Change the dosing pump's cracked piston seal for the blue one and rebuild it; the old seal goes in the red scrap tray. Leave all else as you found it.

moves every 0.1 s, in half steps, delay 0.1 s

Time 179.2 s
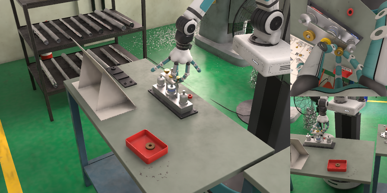C533 R530678562488599503512504401024t500481647i613463629m512516647r488516647l387464629e605545589

R503498503498502500500t500516491i494502505m491488492r509488492l507502506
R503498503i494502505
R502498501500508502500i494502505l506502505
R502496501500538500500i494502505m492488493l506502505
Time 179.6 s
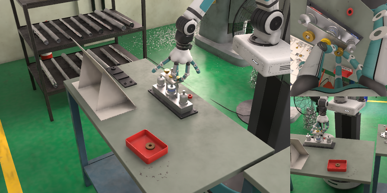C533 R530678562488599502511503401021t500482645i607465633m511515646r488516646l393465634e605545589

R502496501500570500500i494502504l506502505
R500498502500588500500t500515491i494502504m490489492r508487492l506502504
R502498501500594500500i493502504m489489492l503501502
R502496501500596500500i493502504
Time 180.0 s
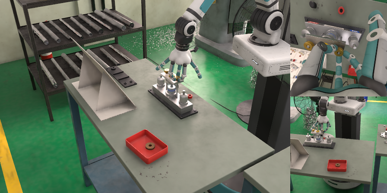C533 R530678562490599507466504406020t500483645i600468639m513514646r490516646l399467639e604545588

R500498502500598500500i493502504l503501501
R500498502500600500500
R500496502500570500500i495502503m488490492r506487493l504501502
R500496502500528500500i496501502l505502503
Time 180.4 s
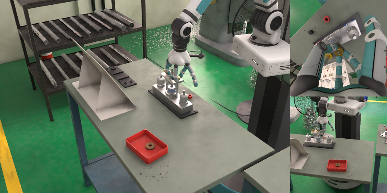C533 R530678562498599512412504453020t500483645i593470643m513513646r491516645l404469642e601547586

Rm486491492r504486493l506502503
hold
hold
hold
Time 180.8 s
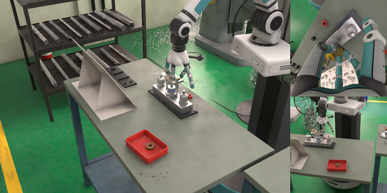C533 R530678562500599512407504464020t500483645i590471645m513513646r491516646l409471644e600548586

hold
hold
Rt501515491m485492492l501500500
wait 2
Rt501509495m492494496r503492496
